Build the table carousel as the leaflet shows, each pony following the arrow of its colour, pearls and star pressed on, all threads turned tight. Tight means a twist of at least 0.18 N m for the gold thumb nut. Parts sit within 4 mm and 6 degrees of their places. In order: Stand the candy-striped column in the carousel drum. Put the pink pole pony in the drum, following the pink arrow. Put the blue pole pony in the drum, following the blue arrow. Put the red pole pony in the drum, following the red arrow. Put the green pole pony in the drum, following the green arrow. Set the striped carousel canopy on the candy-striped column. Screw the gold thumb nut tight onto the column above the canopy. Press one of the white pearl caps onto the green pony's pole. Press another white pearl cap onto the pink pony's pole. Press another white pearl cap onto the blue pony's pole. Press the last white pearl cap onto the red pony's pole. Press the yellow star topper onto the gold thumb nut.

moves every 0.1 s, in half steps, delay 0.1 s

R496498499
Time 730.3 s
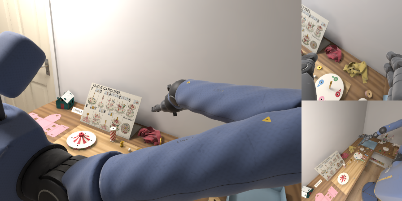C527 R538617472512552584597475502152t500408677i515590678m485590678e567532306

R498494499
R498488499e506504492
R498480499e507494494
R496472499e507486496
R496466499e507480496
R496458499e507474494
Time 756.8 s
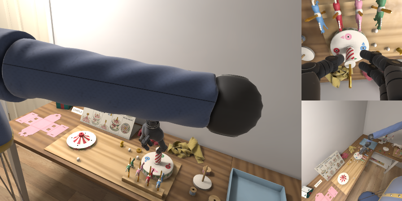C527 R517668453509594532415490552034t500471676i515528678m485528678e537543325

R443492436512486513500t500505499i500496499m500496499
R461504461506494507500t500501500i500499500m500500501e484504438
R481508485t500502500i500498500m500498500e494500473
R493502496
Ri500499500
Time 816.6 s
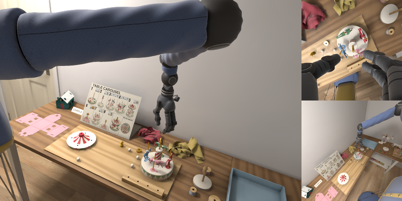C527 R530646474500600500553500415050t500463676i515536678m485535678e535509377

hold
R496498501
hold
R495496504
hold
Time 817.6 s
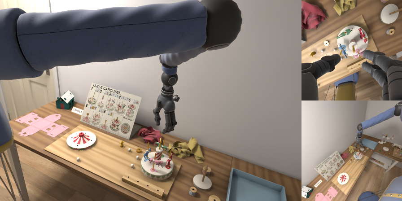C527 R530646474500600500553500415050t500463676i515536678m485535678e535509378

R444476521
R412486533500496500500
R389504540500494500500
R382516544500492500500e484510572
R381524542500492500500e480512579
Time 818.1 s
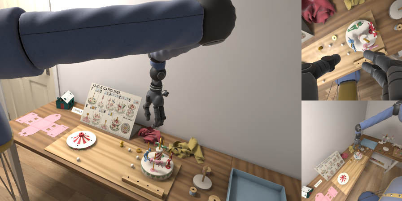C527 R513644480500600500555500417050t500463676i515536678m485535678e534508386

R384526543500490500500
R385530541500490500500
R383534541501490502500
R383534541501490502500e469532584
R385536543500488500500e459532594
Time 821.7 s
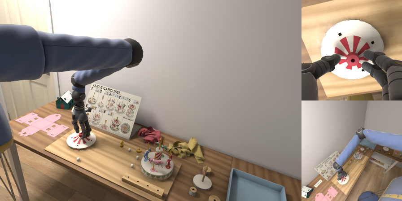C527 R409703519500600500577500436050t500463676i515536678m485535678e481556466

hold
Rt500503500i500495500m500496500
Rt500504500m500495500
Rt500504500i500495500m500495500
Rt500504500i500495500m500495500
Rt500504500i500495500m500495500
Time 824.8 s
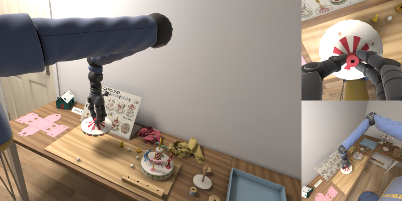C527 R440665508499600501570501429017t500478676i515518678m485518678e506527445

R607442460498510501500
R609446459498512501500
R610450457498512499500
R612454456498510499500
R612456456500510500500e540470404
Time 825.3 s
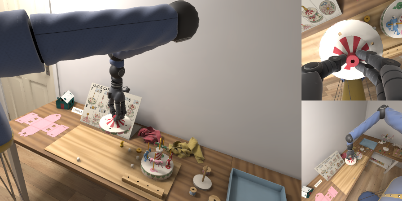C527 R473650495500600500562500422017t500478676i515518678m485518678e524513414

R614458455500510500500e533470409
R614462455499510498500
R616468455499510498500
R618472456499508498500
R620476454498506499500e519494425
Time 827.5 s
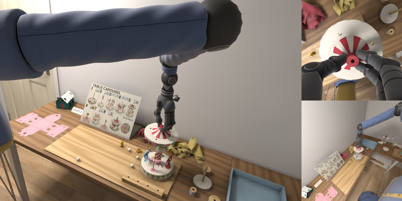C527 R530646474500600500553500415017t500478676i515518678m485518678e536510377

hold
R498510494498494499500
R499522490494488495500e502522512
R498524492e504534507
R498518499e505536503
R498512499e505528496
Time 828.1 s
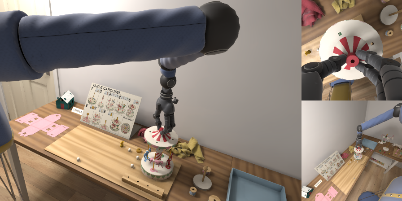C527 R530650473502600497557497418017t500478676i515518678m485518678e536514379

R496510499e502518501
R496508499
R496506499
R498506499
R498506501
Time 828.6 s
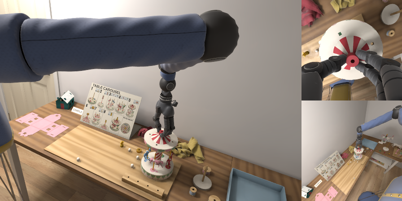C527 R530654472502600497557497418017t500478676i515518678m485518678e536517379

hold
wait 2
R496496499
hold
hold
R498496499
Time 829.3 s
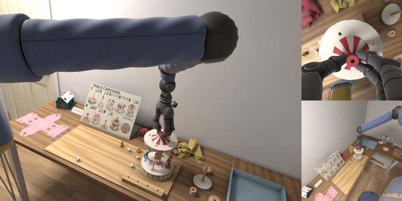C527 R530655472502600497557497418017t500478676i515518678m485518678e537518379

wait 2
R496496499
R496500499
R496516499
R496534499
R498544499
R498546499
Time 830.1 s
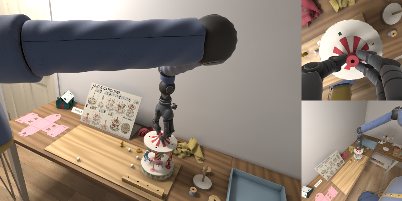C527 R530660473502600497557497418017t500478676i515518678m485518678e537522381

R498534499
R496520499
R498512499
R498510499
hold
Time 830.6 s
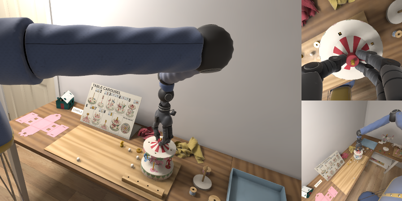C527 R530668473502600497557497418017t500478676i515518678m485518678e537526382

R496500499
hold
hold
R498504499
R498510499
R498512499
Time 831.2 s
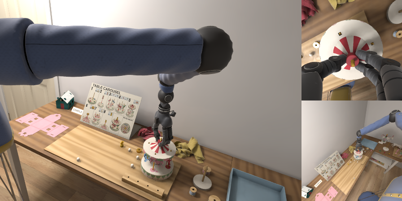C527 R530670473502600497557497418017t500478676i515518678m485518678e537527382

R496510499t500510497i500492498m500491497
R496506499t500503499i500497499m500497499
Rt500499500i500501500m500501500
Rt500498500i500502500m500502500
Rt500497500i500503500m500503500
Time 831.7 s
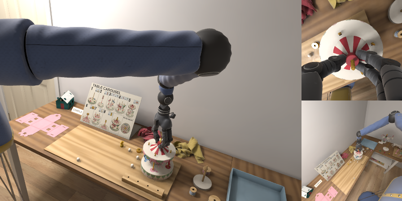C527 R530672472502600497557496418020t500477677i515519678m485519678e537528383

Rt500496500i500504500m500505500
Rt500494500i500508500m500509500
Rt500497500m500506500
Ri500504500
hold
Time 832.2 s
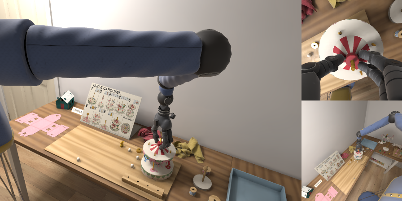C527 R530672472502600497557497418033t500471677i515527678m485526678e537528383

R498496501
hold
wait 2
R496476499
R496452499e499474496
R496430501
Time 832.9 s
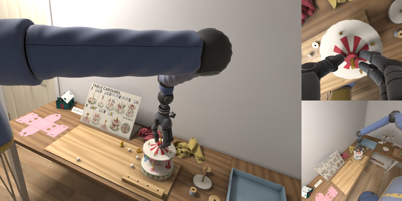C527 R530668473502600498557497418034t500471677i515528678m485527678e537525382

R492422507t500496500i500504500m500505500
R475422528500498500500t500494500i500506500m500506500
R457428552
R434450574498496501500m500503500e479476575
R426474587498494501500
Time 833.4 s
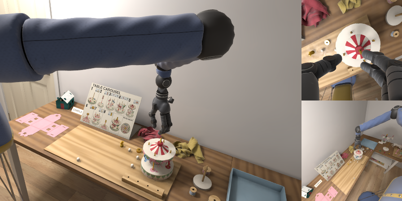C527 R524651480502600498558497419045t500465677i515533678m485532678e536517384

R421500592498494501500
R424520588500494500500
R430544579502494499500
R438568566502494499500
R456590547500494500500e472562573
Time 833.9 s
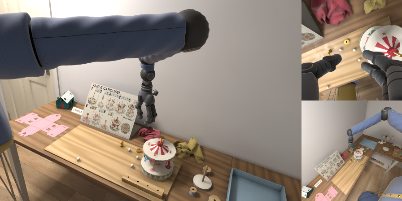C527 R505656503502600497563496422046t500465677i515533678m485533678e528519409

R473604527500494500500e477570555
R488616510502494499500e487578533
R499616496e491580519
R507612488502496499500
R510604484
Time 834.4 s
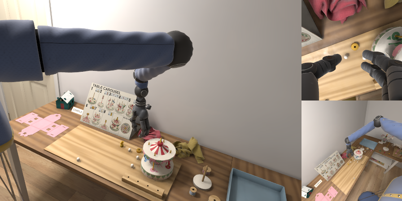C527 R500685508502600496566496425046t500465677i515533678m485533678e522537423

R510578484
R507552488
R504522493
hold
R498498499
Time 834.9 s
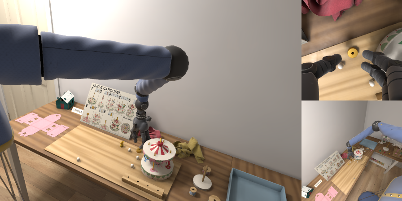C527 R503701505502600497567496426046t500465677i515534678m485533678e521549423

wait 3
R499496498
hold
hold
R498498501
hold
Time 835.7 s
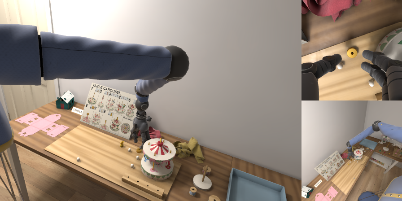C527 R503701505502600497567496426046t500465677i515534678m485533678e521549423

hold
R496516499
R493532498
R493540498e494546500
R498536501e496554493
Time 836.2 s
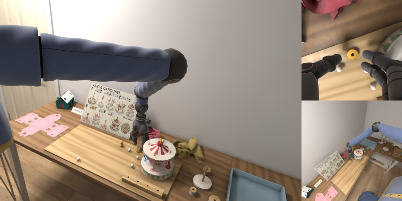C527 R502706505502600497567496426046t500465677i515534678m485533678e520552424

R498534499e495548491
R498522501
R498512499
R498504499
hold
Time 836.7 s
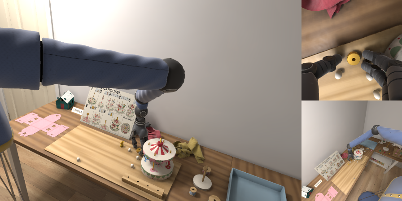C527 R502712505502600497567497426045t500466676i515534678m485533678e520560423

Rt500504500i500495500m500496500
hold
Rt500504500i500495500m500496500
Rt500504500i500495500m500496500
Rt500504500i500495500m500496500
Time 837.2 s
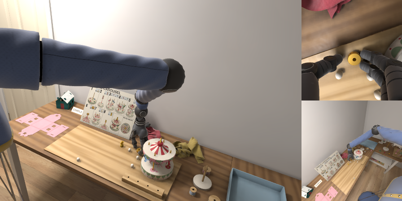C527 R502712506501600498567497426038t500468676i515528678m485529678e520560422

Rt500504500i500495500m500496500
Rt500505500i500495500m500496500
Ri500495500m500496500
Rt500505500i500495500m500496500
Rt500501500i500495500m500496500
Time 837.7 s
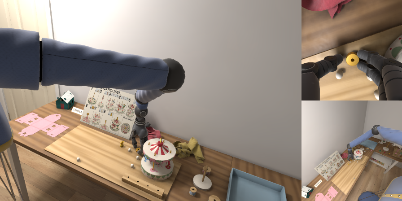C527 R502712506501600498567498426031t500468677i515521678m485523678e520560422

Ri500495500m500496500
Ri500495500m500496500
Rt500501500i500495500m500496500
Ri500495500m500496500
Ri500495500m500496500
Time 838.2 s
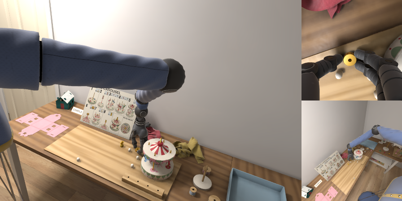C527 R502712505501600498567498426025t500467677i515513678m485517678e520560422

Ri500495500m500496500
Ri500494500m500495500
Ri500499500m500501500
Rt500507498i500496498m500497499
Rt500513496i500493496m500493497
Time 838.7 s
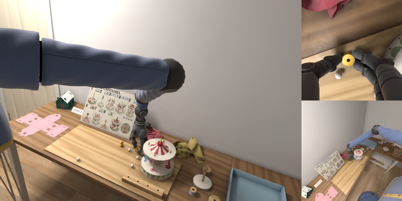C527 R502712505501600498567498426023t500467677i515510679m485515678e520560422

Rt500517495i500489495m500489496
Rm500491496
Rm500491496
Ri500491496
hold
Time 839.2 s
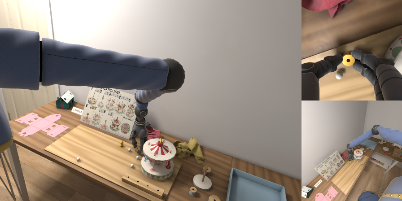C527 R502712506501600498567498426020t500468676i515508678m485513677e520560422

hold
R499482496
R498458499
R492424509499496498500t500513497i500492497m500492497
R487398512500488500500t500510497i500493497m500493497
R486382508501482502500t500511497
R492372500499476502500t500513496i500491496m500492497
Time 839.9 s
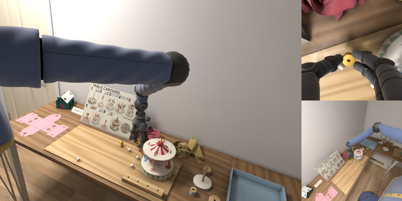C527 R501699506502600498570497428020t500469676i515509678m485514677e522551421

R505372488499472502500t500514496i500490496m500490497
R515372479499468502500i500490495m500490496e520406463
R526382461499468502500t500514496e521410450
R536388445499468502500
R549404427501468502500
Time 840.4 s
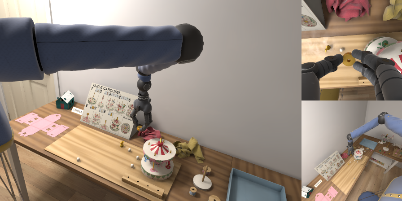C527 R504667502501600499586498448019t500469676i515509678m485514678e527527411

R558424416501468502500
R567446405499472502500
R569466402499476502500
R565492410499484502500e519494411
R552512424e514504429
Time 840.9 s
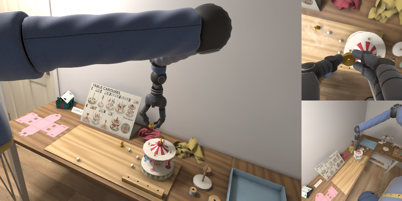C527 R520649480500600501596500473019t500469676i515509677m485514678e535514383

R530524453t500512497i500492497m500491497
R509528483t500510497i500494497m500493497
R500520500t500511497i500493497
R498510501499500498500t500510497
hold
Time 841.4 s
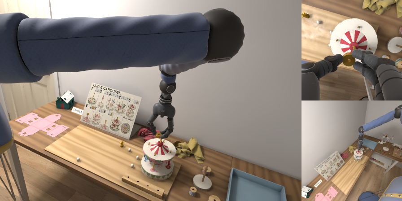C527 R528655469499600500597501476020t500469676i515509678m485514678e537516374

hold
hold
hold
hold
hold
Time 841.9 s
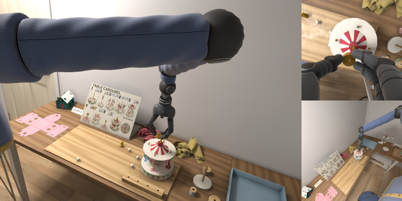C527 R528655469500600500597500476020t500469676i515509678m485514677e537516374

R496498501
R494496502
hold
hold
hold
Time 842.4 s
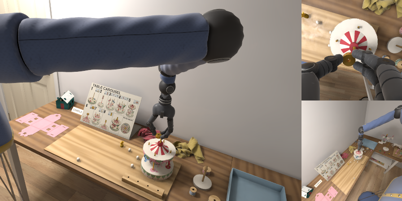C527 R528655469500600500597500476020t500469676i515509678m485514677e537516374

R509500508
R519502515
R519506515
R514510511
R503510503
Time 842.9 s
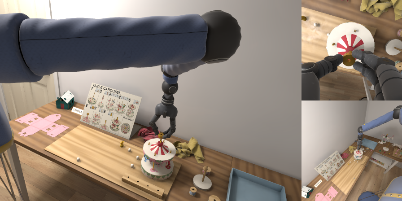C527 R532657472500600500597500476020t500469676i515509678m485514677e537518377

R498506501
R498504499
R498506499
R498508501
R496506501i500494498
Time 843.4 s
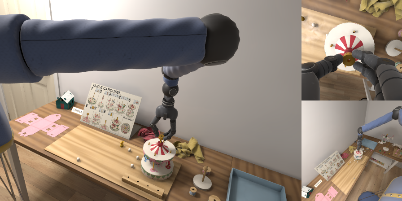C527 R532659472500600500597500476020t500469676i515509678m485514677e537519377

R496502501
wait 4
R498496499
hold
hold
hold
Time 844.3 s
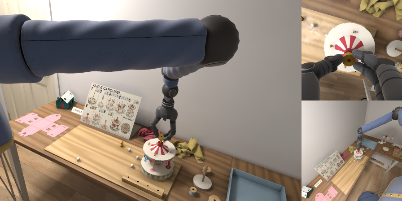C527 R532660472500600500597500476020t500469676i515510678m485514677e537520378

R498502499
R498508499
R498514499
R498518499
R498516499
R498510499500502500500t500511497i500493497m500492497
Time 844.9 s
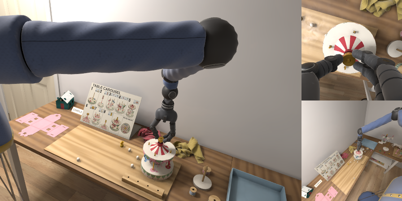C527 R532664472500600500597500476020t500469676i515510678m485514677e537522378

R497502497500522500500t500512497i500491497m500491497
R498498494499548498500t500514496m500490497e501514498
R498498492499574498500t500515495i500491496m500490496
R496498493500590500500
R495500491500598500500
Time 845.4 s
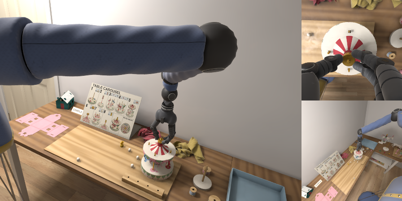C527 R532665472500600500580500440019t500469676i515508678m485513677e538526376

R495498491499602498500e504526486
R494498493499602498500
R494498493500602500500
R492498494500602500500
R493498496499600498500e503528491
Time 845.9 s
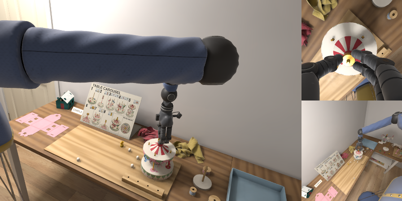C527 R531665470500600500511500401019t500469676i515508677m485513677e539531373

R493498496499600498500
R493498498499600498500
R493498498499602498500
R493498498500602500500e501522498
R494498500500602500500
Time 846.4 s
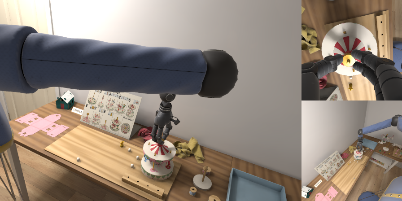C527 R530665470500600500428500431019t500469676i515508677m485513677e539538370

R494498500499602498500
R494498502499602498500e499522502
R496498501500600500500
R496498501500602500500
R496498501499600498500e499522502
